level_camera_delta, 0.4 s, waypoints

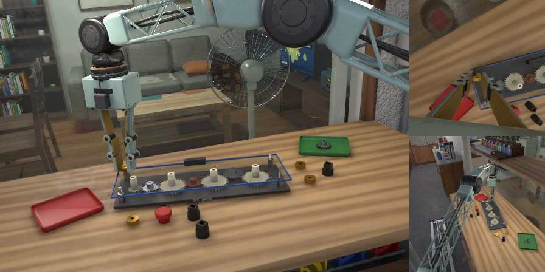R -248 424 935, 0 100 0, 94 0 -33, 26. Base. Camera 495, -3 36 93, 100 7 0

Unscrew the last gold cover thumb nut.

R500500500500422500474
